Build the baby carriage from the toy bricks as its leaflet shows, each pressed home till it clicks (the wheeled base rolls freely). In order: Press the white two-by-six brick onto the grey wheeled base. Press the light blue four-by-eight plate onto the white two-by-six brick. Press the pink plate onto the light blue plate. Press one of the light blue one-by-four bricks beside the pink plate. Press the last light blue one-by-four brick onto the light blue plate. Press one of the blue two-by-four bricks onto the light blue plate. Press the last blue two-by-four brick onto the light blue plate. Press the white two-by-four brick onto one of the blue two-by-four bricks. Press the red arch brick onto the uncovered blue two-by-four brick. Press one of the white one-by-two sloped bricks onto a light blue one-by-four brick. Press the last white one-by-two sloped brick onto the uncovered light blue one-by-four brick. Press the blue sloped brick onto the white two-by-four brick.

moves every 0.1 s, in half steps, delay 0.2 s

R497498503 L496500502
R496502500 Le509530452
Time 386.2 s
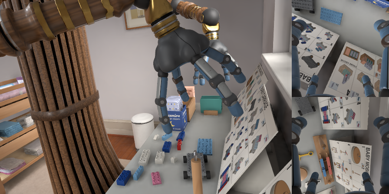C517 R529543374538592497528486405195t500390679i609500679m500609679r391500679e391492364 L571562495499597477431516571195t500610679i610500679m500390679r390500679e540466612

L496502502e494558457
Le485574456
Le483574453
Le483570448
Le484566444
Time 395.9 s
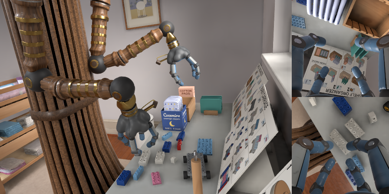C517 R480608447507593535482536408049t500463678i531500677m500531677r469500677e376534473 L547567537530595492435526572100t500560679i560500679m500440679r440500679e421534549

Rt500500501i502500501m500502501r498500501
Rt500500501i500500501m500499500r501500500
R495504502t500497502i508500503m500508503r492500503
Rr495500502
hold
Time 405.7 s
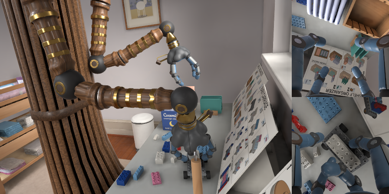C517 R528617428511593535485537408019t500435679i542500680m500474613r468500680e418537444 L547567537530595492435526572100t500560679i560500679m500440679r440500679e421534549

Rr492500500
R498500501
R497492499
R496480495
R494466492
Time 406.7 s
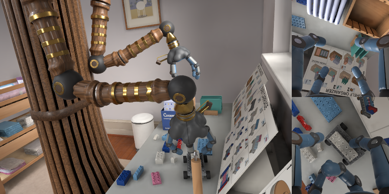C517 R527606425511593535485536408019t500435679i542500679m500474613r458500679e417537444 L547567537530595492435526572100t500560679i560500679m500440679r440500679e421534549

hold
hold
R496496502
R496488500
R501486506488500503500
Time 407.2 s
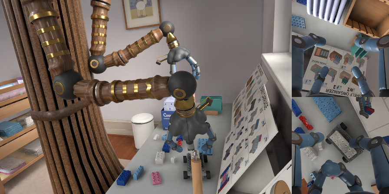C517 R527605424511593535485537408019t500435679i542500679m500474613r458500679e417537444 L547567537530595492435526572100t500560679i560500679m500440679r440500679e421534549

R508488514476498506500
R511494519465498511500
R512500521459498512500
R510508522463498510500
R508510518473498508500
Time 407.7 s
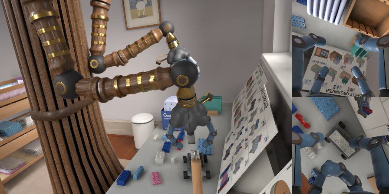C517 R529602426505598517484517403019t500435679i542500679m500474613r458500679e419537446 L547567537530595492435526572100t500560679i560500679m500440679r440500679e421534549

R502508510485500505500
hold
hold
Rt500514500i491500500m500502509r508500501
Rt500508505i493500501m500505514r507500501
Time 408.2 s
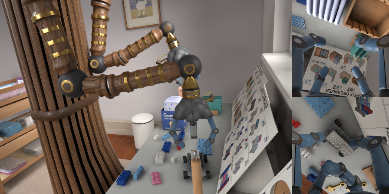C517 R530603428500600500484500401019t500435679i542500679m500474613r458500679e421536447 L547567537530595492435526572100t500560679i560500679m500440679r440500679e421534549

Rt500508505i493500501m500506514r507500501
Rt500509504i493500501m500507514r507500501
Rt500513502i493500501m500507514r507500501
Rt500516500i493500500m500508513r507500500
Rt500519498i492500500m500509513r508500500
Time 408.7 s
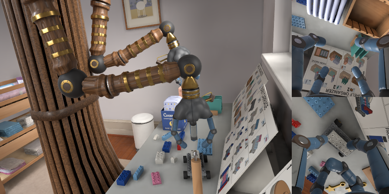C517 R530603428500600500484500401011t500450684i532500681m500481632r467500681e421536447 L547567537530595492435526572100t500560679i560500679m500440679r440500679e421534549

Rt500520496i491500499m500510513r509500499
Rt500518495i490500498m500510512r510500498
Rm500510511
Rm500507508
Rm500505506
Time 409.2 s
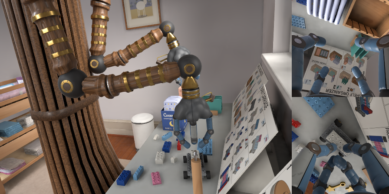C517 R530603428500600500484500401000t500479680i520500680m500495652r480500680e421536447 L547567537530595492435526572100t500560679i560500679m500440679r440500679e421534549

R499504503t500501500m500504506
R499512503m500503505
R496520502m500503505
R496524502m500503505
R496524502m500503505
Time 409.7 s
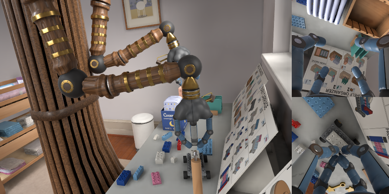C517 R530604428500600500484500401001t500483679i517500679m500503663r482500679e421536447 L547567537530595492435526572100t500560679i560500679m500440679r440500679e421534549

R496522502m500504505
R498522501m500504505
R498524501m500504505
R496522502m500504505
R496520502m500505504
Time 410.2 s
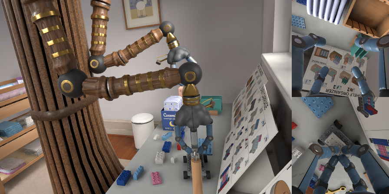C517 R530610428500600500484500401007t500483679i517500679m500509671r482500679e421536447 L547567537530595492435526572100t500560679i560500679m500440679r440500679e421534549

R496518502m500505504
R496526502m500505504
R496534502
R495534504500498500500t500496502i502498501m500503502r501500499
Rt500493503i504498502m500505503r502500499
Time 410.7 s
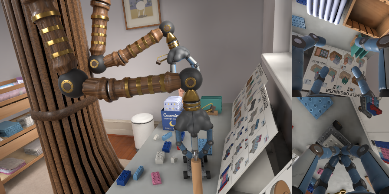C517 R531614428500600500484500401010t500486677i515501678m500515677r482500679e421536446 L547567537530595492435526572100t500560679i560500679m500440679r440500679e421534549

Rt500491504i506497503m500506504r503500499
R495526502t500489505i508496503m500507504r505501499
R495516502t500487506i510495505m500509505r506501499
R495506502
R496504502t500498502i500502501m500504502r501502499
